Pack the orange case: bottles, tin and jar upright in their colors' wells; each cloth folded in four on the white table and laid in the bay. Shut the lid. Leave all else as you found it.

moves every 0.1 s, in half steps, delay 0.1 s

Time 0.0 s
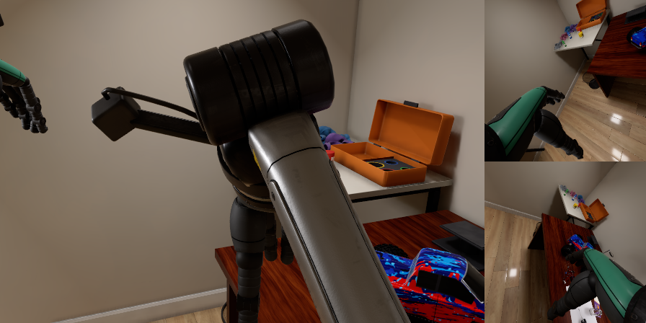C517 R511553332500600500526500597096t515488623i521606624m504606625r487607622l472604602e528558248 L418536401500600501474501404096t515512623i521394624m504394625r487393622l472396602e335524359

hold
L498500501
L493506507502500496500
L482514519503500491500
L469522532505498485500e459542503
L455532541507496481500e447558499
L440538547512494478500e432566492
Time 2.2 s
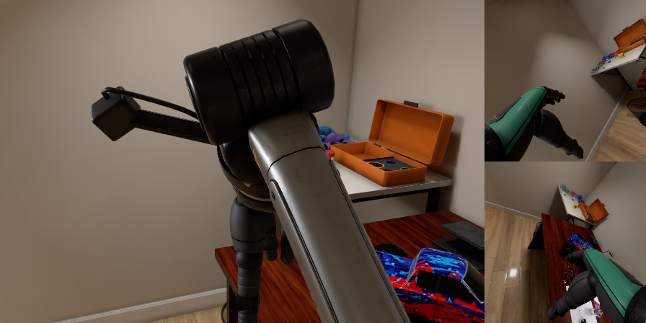C517 R511553332500600500526500597096t515488623i521606624m504606625r487607622l472604602e528558248 L366556414515582555478557421096t515512623i521394624m504394625r487393622l472396602e283550322

hold
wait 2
R497500502502500503500
R492500505503502508500
R484500508503504512500
R479500511505506516500
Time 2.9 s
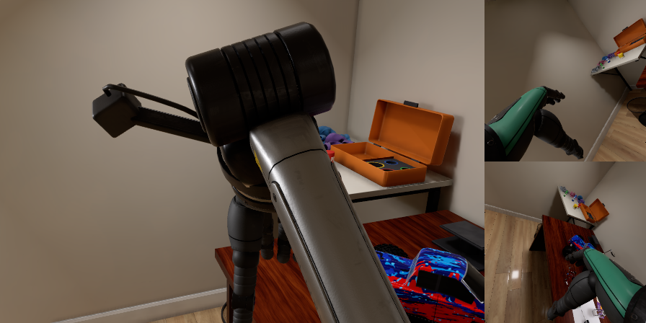C517 R509553333496600501527500596096t515488623i521606624m504606625r487607622l472604602e528559248 L366556414515582555478557421096t515512623i521394624m504394625r487393622l472396602e283550322

R471500514507506522500
R465498516506508527500
R460496519506508532500
R457494521508510538500e500512507
R451490520507512543500e500518512
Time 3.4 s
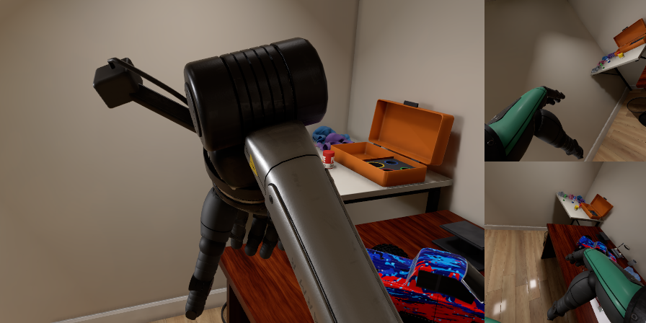C517 R498552338469595508534503594096t515488623i521606624m504606625r487607622l472604602e528559249 L366556414515582555478557421096t515512623i521394624m504394625r487393622l472396602e283550322

R445486522506514549500
R440482522503514553500
R437478520501516559500
R436472518498516566500e498512508
R436466518492516572500e499514513
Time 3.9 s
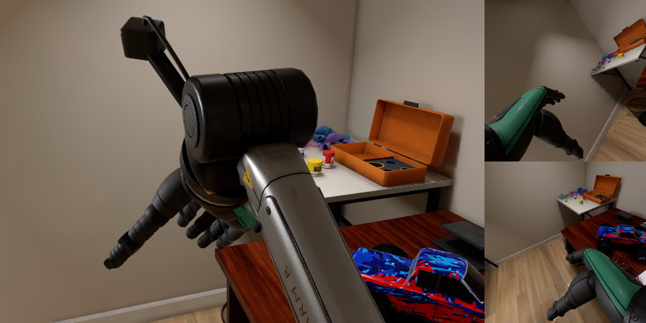C517 R482547343432572516541519589096t515488623i521606624m504606625r487607622l472604602e528561250 L366556414515582555478557421096t515512623i521394624m504394625r487393622l472396602e283550322

R437460517487516575500e500514514
R439456516482516579500e500514514
R442450514475516583500e500512514
R446444512469514587500e500512514
R453442512463512589500e499512517
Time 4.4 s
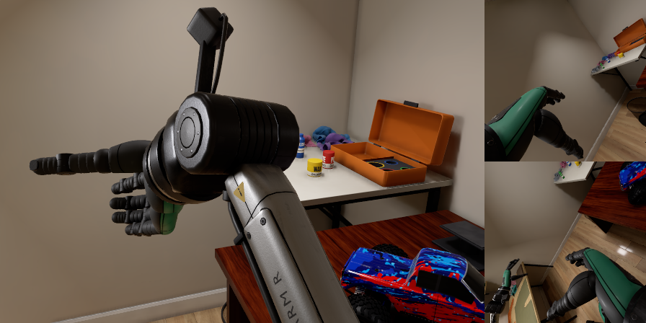C517 R463531348403506522521564574096t515488623i521606624m504606625r487607622l472604602e528564254 L366556414515582555478557421096t515512623i521394624m504394625r487393622l472396602e283550322

R460442512455508592500e499512517
R467444512449506593500e499512517
R473446513443502595500e499512520
R478450517435498595500e500510522
R484456520431492595500e498508523
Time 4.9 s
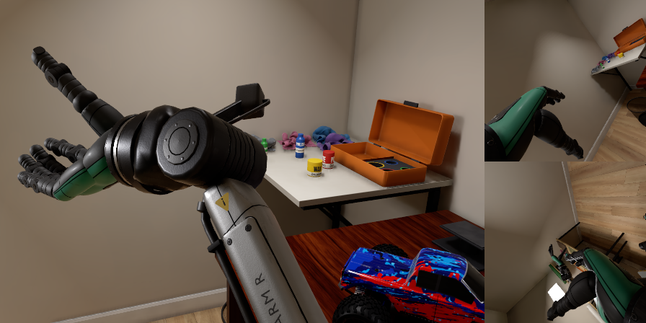C517 R455514352428445541455583533096t515488623i521606624m504606625r487607622l472604602e528566259 L366556414515582555478557421096t515512623i521394624m504394625r487393622l472396602e283550322

R487464520425488594500e499508520
R491470523421484595500e498506523
R492478524417480593500e500504522
R490486525416476591500e498504523
R489490527418474590500e498502523
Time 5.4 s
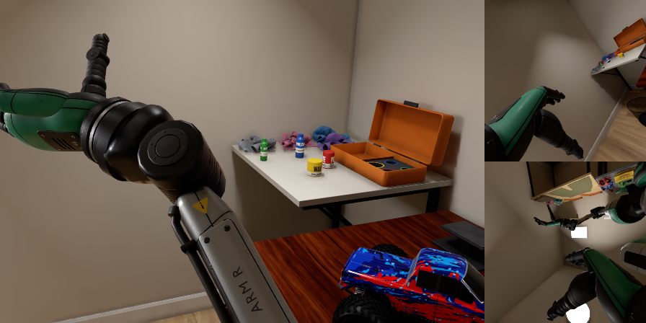C517 R453507359466444576407530481096t515488623i521606624m504606625r487607622l472604602e528567264 L366556414515582555478557421096t515512623i521394624m504394625r487393622l472396602e283550322

R489494527419474589500e500502522
R489498524421476588500e499500520
R490498521424478585500
R493498519432482585500
R498498518435486588500e498504518
